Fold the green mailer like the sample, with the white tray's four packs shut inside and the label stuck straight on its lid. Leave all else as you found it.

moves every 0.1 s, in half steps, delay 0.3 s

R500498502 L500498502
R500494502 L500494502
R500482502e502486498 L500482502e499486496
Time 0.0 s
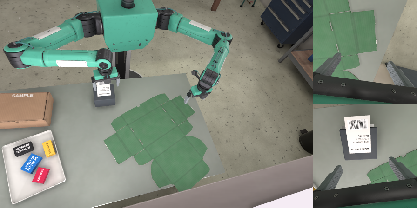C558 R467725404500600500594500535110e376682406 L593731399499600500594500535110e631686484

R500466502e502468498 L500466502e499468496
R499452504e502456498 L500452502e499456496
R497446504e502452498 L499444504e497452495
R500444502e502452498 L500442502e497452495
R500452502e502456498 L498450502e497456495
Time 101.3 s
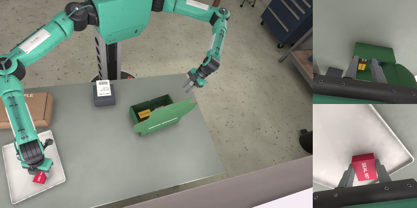C558 R407762293497597475599500487046e368687389 L580731417458588479545500411030e625672520

R568438552498490500500
R586464562500488500500
R592478565502488500500
R594484567500486500500
R594482567500486500500
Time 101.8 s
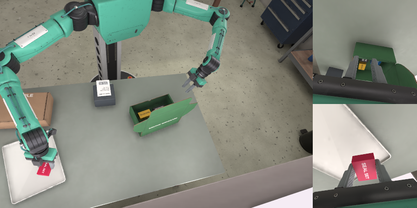C558 R419745303499596474600499494046e364681391 L581731417458588479545500411030e625672520

R591482569500488500500
R594482567500488500500e527502481
R594484567500488500500e531496478
R594482567500486500500e535502477
R591484569502486500500e540506475
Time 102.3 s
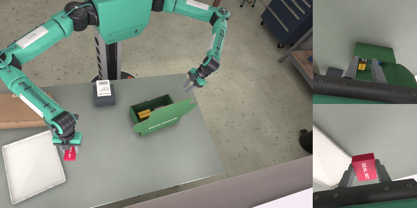C558 R443741320502596474600500506046e367682389 L580731417458588479545500411030e625672520

R592482567502488498500
R592482567500488498500
R594482567500486500500
R594484567500486500500
R592484567500488500500
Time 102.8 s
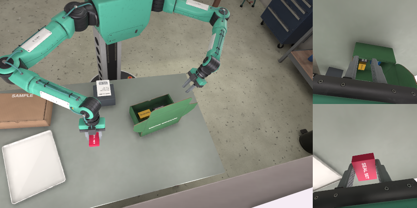C558 R467737338505597474598500518046e377683383 L581731417458588479545500411030e625672520

R592484567500488500500e573500472
R594484565500488500500
R597486562500486500500
R599488558500486498500
R600488554500488498500
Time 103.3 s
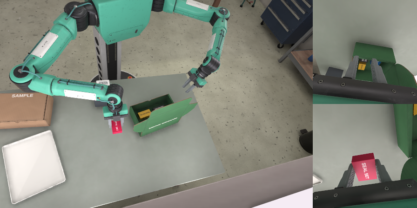C558 R492733355507597475596500529046e396684376 L581731417458588479545500411030e625672520

R600490554500488500500e601504488
R602496552500488500500e604500492
R596506548500488500500e599502497
R574542532500490498500
R549576513500494498500
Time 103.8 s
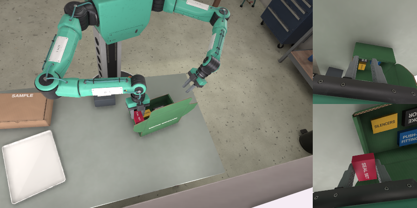C558 R519731369510597476592500540046e421685372 L581731417458588479545500411030e625671520

R521602495
R506606489
R497586492
R496562497e503522506
R498538502e503512505
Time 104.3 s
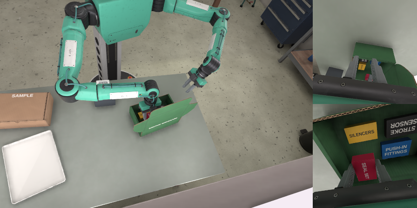C558 R531751372511597477590500544046e433696374 L581731417458588479545500411030e625672520

R498522502498500500512
R498510502
hold
hold
hold
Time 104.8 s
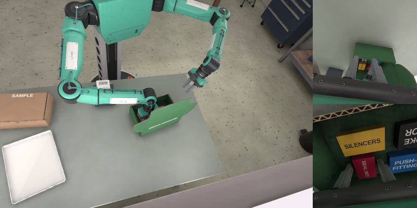C558 R531761371511596476590500544058e433700375 L581731417458588478545500411030e625671520

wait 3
R496498499
R494498499
hold
R498498502
hold
R500490502 L496498499
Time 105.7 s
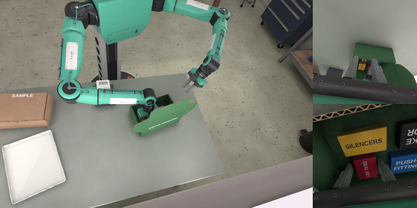C558 R530761371512596476590500544058e432699375 L581731417458588479545500411030e625671520

R498452502 L485504494
R498408500500498500500 L473512488
R498386500500488502500 L468516485
R502384500499478506460e508440489 L468514485
R508386503497470508460e517434490 L466514483
R515386506497464510460e525436493 L468516484500500500500
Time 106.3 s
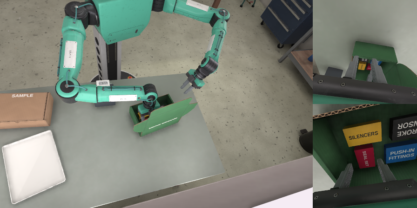C558 R530746371512596477588500547058e432693373 L577734415458588479545500411030e625673516

R521388509497462510465e531442498 L468518485
R523386509497462510500e534438499 L470516486
R523388511495464509500e536438503 L468518485
R523390509495462509500e538442505 L469522488
R524386499497462508500e535436509 L470516486
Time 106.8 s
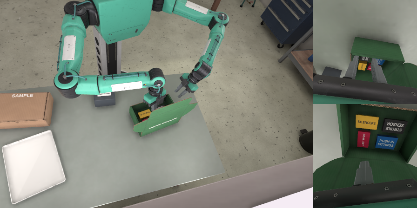C558 R535716372512597477569509572000e437676372 L568738410458588479545500411030e622674509

R520394489497464508500 L471522488
R520398468497464510500 L483520494
R527406451495462509500 L492512497
R533454434495462509500 L498516502e497504494
R536500426495464507500 L500516502
